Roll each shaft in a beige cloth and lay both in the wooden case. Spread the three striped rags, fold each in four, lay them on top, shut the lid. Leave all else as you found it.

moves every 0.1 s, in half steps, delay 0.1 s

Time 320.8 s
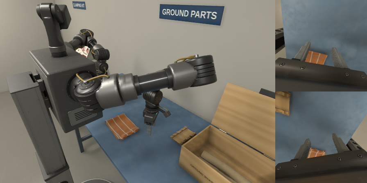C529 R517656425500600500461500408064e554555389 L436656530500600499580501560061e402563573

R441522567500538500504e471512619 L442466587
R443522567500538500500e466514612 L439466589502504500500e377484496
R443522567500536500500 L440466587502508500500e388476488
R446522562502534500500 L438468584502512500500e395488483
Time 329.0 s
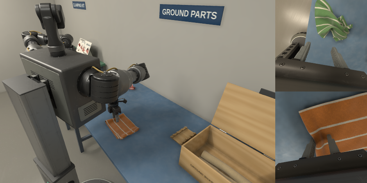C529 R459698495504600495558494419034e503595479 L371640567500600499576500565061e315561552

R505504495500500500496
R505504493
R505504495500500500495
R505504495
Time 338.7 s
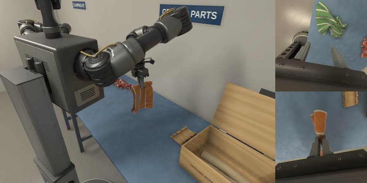C529 R507617475510599508560500420008e545521440 L371622567500600499576500565061e315542552

R588488449508500487500e534480411
R595486446510500488500e530476398
R597484444508500487500e532488390
R595484444508500487500e535508382
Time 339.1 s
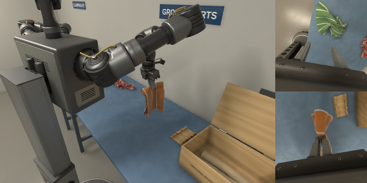C529 R524615466518598513560500420008e552519422 L371622567500600499576500565061e315542552

R597486444508500487500e532520376
R596486442510500488500e523524370
R594486438511500486500
R587490432508500487500
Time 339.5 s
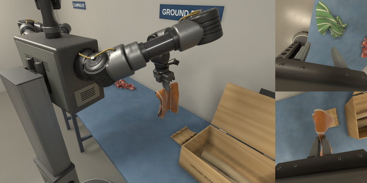C529 R543612455525595519560500420008e558521397 L371622567500600499576500565061e315542552

R582494425506500491500
R577496422505500493500
R574498418505500495500
R574500416505500495500
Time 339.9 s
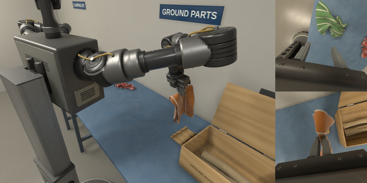C529 R560611441531592524561500420008e559532370 L371622567500600499576500565061e315542552

R570500413503502494500
R572500413503502492500 L500500500
R570498417503500492500
R570500417503500492500
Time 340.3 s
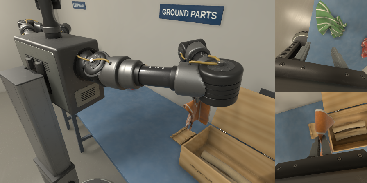C529 R574611423535590527560501420008e551548346 L372622567500600499576500565061e315542552

R570500417503500494500
R572502415503500494500e452540439
R569502419503500494500e456520450
R562504424e466500461
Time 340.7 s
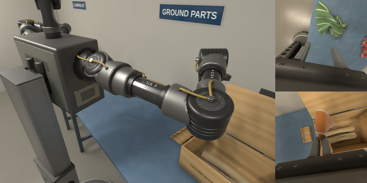C529 R588611407537588530561501420008e542561332 L371622567500600499576500565061e315542552

R555506431498500500500e478494476
R552510434495500503500e488484486
R552512434497500506500e495484493
R553516432495500505500e498490498
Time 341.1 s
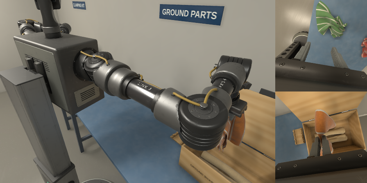C529 R600612392538588529561500420008e537560326 L371621567500600500576500565061e315542552

R553514432495500503500e502496502
R551514432495502505500e508496510
R551514432497502506500
R548516433495500505500
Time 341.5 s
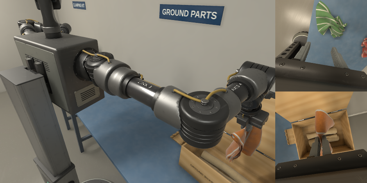C529 R610615378534590526560500420008e537558327 L372622567500600499576500565061e315542552

R548518435495500505500
R543524443493500507500
R537530454492500509500
R526538466488500512500
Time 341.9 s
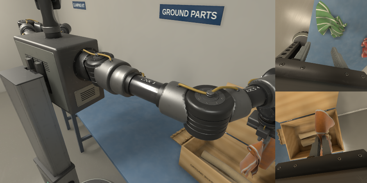C529 R620619365530592524560501420008e541556331 L371622567500600499576500565061e315542552

R518544477487500516500
R513548486485500518500
R508550491485500518500
R505546495487500516500
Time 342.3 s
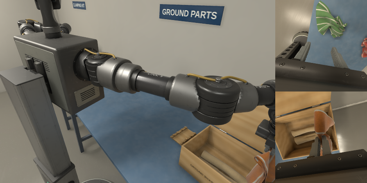C529 R624628360521597516560500420008e550554343 L371622567500600500576500565061e315542552

R503538496489500514500
R501522496492500509500
hold
hold
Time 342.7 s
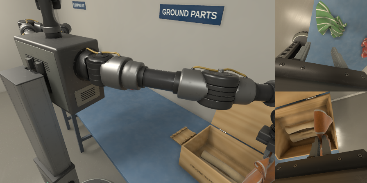C529 R625635359511599509561500420008e557556357 L372622567500600499576500565061e315542552

R498498500
hold
hold
hold
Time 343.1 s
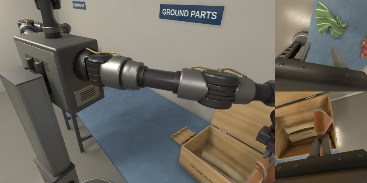C529 R625635359511599508560500420008e557556357 L371622567500600500576500565061e315542552

hold
hold
hold
hold
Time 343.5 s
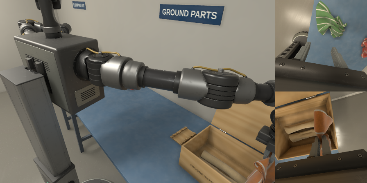C529 R625635359511599508560500420008e557556358 L372622567500600499576500565061e315542552

hold
hold
hold
hold
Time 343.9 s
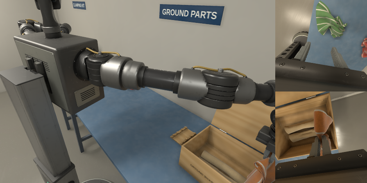C529 R625635359511599508560500420008e557556358 L372622567500600499576500565061e315542552

hold
hold
hold
R498502500
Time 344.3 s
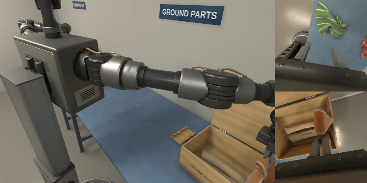C529 R625635359511599508560500420008e557556357 L371622567500600499576500565061e315542552

R498514502499500504500
R495526503497500506500
R494536509495500507500e512514533
R492540511493500507500
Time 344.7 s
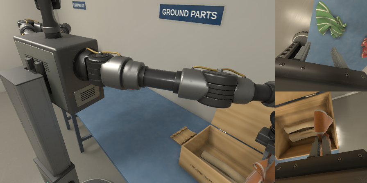C529 R624638359509599508560500420008e559557361 L371622567500600500576500565061e315542552

R491540517495500505500
R485538518495500503500
R480538523496500501500
R477536526496500499500
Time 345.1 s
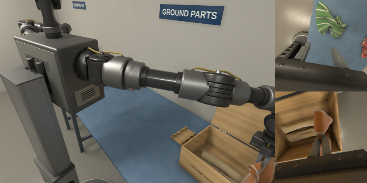C529 R623646362505600503560499420008e559560363 L372622567500600499576500565061e315542552

R477534528496500497500
R478534531496500497500
R476536530496500499500
R476538532496500501500
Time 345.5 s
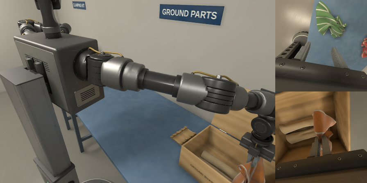C529 R618653367507600500560496420008e557561358 L371622567500600499576500565061e315542552

R478536531496500499500
R477536528496500499500
R477534528496500499500
R476536530496500499500
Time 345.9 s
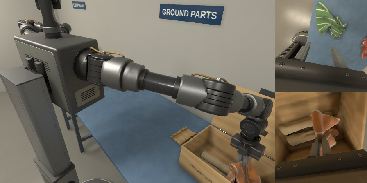C529 R614661373507600497560493420008e557564358 L372622567500600499576500565061e315542552

R478536531496500499500
R479536529494500499500
R477536528
R476536530496500499500
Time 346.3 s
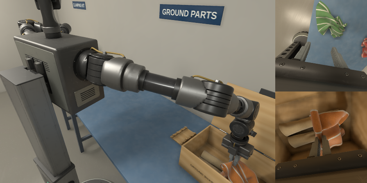C529 R609668379507600494560490421008e558566360 L371622567500600499576500565061e315542552

R477536528496500499500
R479534529496500499500
R479532527496500499500
R479528525496500499500
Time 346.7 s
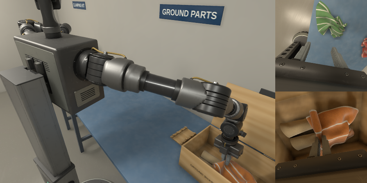C529 R605675385508599491560488421008e558570364 L371622567500600499576500565061e315542552

R482524523496500499500
R484520520
R487516518498500498500
R487516518498500498500
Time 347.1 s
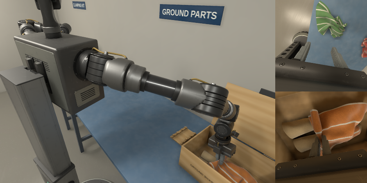C529 R601680390508599488560486421008e559573368 L372622567500600499576500565061e315542552

R485516518498500498500
R485516518
R487516518498500500500
R489516518498500500500
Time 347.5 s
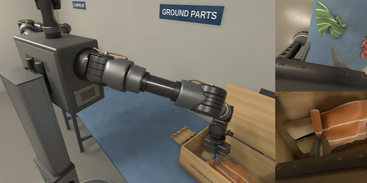C529 R598684393510599487559484421008e559575369 L371622567500600499576500565061e315542552

R492510511
hold
R498500502500500500500
hold
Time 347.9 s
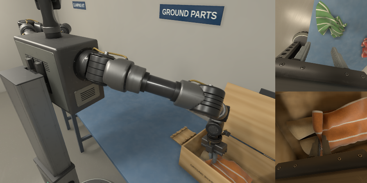C529 R597686396510599486559483421008e559576371 L371622567500600499576500565061e315542552

R500502500
hold
R500502500500500500510
R497500504
R495500505500500500508
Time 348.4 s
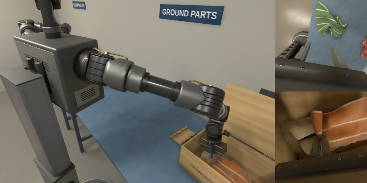C529 R597686396510598486559483421008e559576371 L371622567500600499576500565061e315542552

R495500507
R495500507500500500506
R494500509
R494500509500500500516
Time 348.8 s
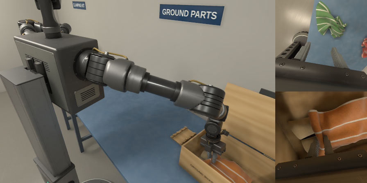C529 R596686397510598486559483421016e559576372 L371622567500600499576500565061e315542552

R495498507e503494507
R493498507500500500508
R493500507
R493500507500500500508
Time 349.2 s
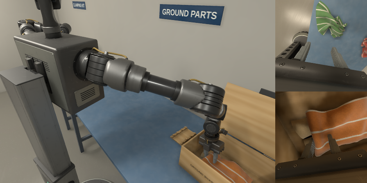C529 R594686399510598486559483421040e560575373 L372622567500600499576500565061e315542552

R495500507
R495500507
hold
hold
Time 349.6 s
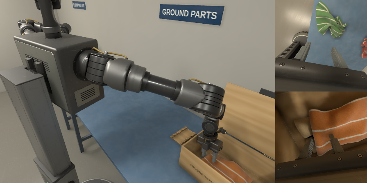C529 R593686400511598486559483421048e560576373 L371622567500600499576500565061e315542552

hold
R500486500
R500472500
R500460500
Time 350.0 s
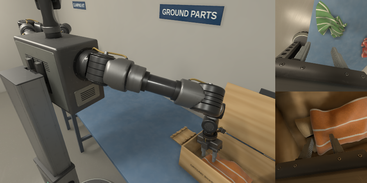C529 R593684400510598486559483421048e560575373 L372622567500600499576500565061e315542552

R500458500
R500456500
R500454498502500500500
R501446496508500499500
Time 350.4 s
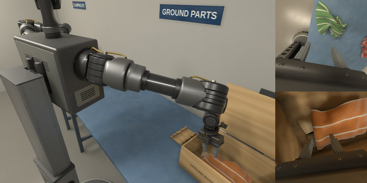C529 R593676400511598486559483421048e560571369 L371622567500600499576500565061e315542552

R503438494514498499500
R501430494519498497500
R501426492521498498500
R501426494521500498500
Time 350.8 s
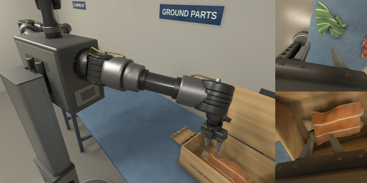C529 R593663399512599496560490421048e558565359 L372622567500600499576500565061e315542552

R503434494519500497500
R503446496516498499500
R502462498512498500500
R500480500
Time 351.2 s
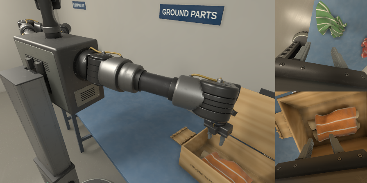C529 R594651398514599509560499420048e552559347 L371622567500600499576500565061e315542552

hold
R500498500
hold
hold
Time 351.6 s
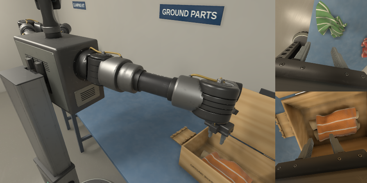C529 R594649398514599510560500420048e551558345 L372622567500600499576500565061e315542552

R488500510500506502500 L493510505500492500497
R476498522497514506497 L486520510500482500500
R459496537496522511500 L481528515500474500500
R447494547495526515500 L478532518500470500496
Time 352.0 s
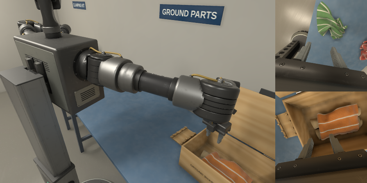C529 R591649401512599509556501417048e552558347 L370624568500600499571501571058e314543551

R437494556493530519500 L478534520500468500500
R433492557493534519500 L476536520500468500497
R433492557493534519500e524502557 L476534520502468500500
R431494557493534519496e521498554 L476536518502466500500
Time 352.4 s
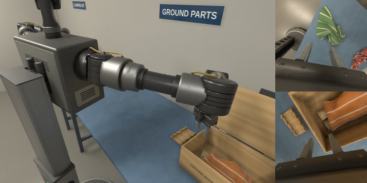C529 R578647412501600503536503407045e556560355 L365631572500600499554501584051e312546550

R433492559492534521500e522494561 L479534517502468500500
R433494559492534521500e518488560 L478536518500468500495e492508497
R433494559494534521500e514482555 L478534520500468500500
R431498555498534522500e514484545 L478534520500466500500
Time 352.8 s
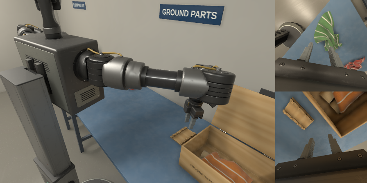C529 R565646423488599500513501401041e561559367 L361638576500600499533500594046e311550550

R430504550502532523500e507496530 L477538516500466500500
R430506549508530524497 L477536516502468500497
R429508546510530526497 L477536514502468500500
R429510544512530526500 L477536514502468500500
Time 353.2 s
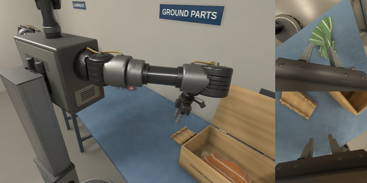C529 R551647434473596506491503400040e562558373 L357645580500600500511500599043e311551550

R431510547512530526500 L479538513500468500500
R433510547512530526500e497516493 L479538515500468500500e498522498
R431510547512530526500e497522493 L479540513500466500500
R431508547512528524500 L477540514500466498496
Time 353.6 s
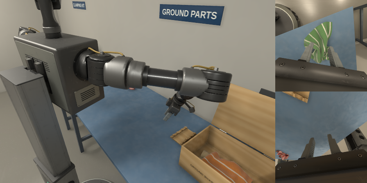C529 R538649443459589519470506405038e562562373 L352653582500600500488500599043e311554550

R431508547512530524500 L477538512500468500500
R433510547512530526500 L477540512500468500495
R435510545512530526500 L479538513502468500500
R437508548512530526500 L479540515502468500500e504522501
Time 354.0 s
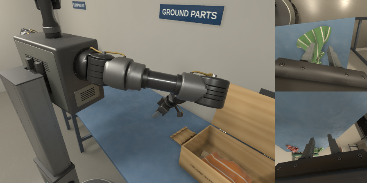C529 R524651452450580534451506413038e561567372 L348661585500600499466501594038e312557550

R437508546510530524500 L479538513502468500500
R439506544510528522500 L479536513500468500500
R451506538509524518500 L484532511500472500500
R463504528507518516500 L486528510500478500497
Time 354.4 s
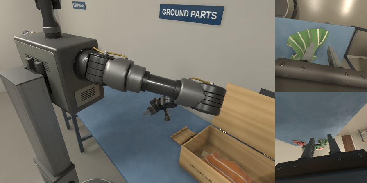C529 R511652461446569548434501425038e560574373 L344669588500600500446500584038e313560551

R481502515505510509500 L491516505500486500500
hold
R500500500502502500500
hold
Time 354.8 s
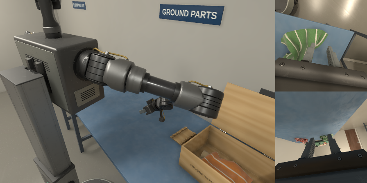C529 R508653464445564553430499429038e559578373 L343672589500600500439500579035e314562552

hold
hold
hold
L498516498500508500500
L497532495500518500500
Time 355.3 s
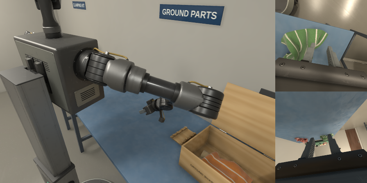C529 R508653464445564554429499429038e559578372 L343672589500600500440500580035e314562552

L495550493500528500500
L495558493500534500500
L493562493500534500500
L495558495502528498500
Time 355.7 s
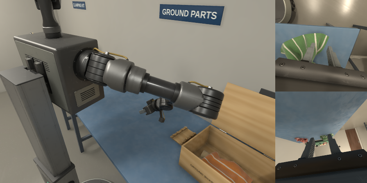C529 R508653464445564554429499429038e559578372 L342682587500600499456501590035e317566553

L497554495502516498500
L498548498
L500544500
L500538500
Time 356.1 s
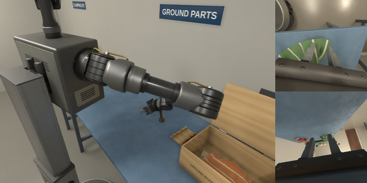C529 R507653464445564554429499429038e559578372 L341693586500600500466500594035e321572555

L500528500
L500516500
L500508500
hold
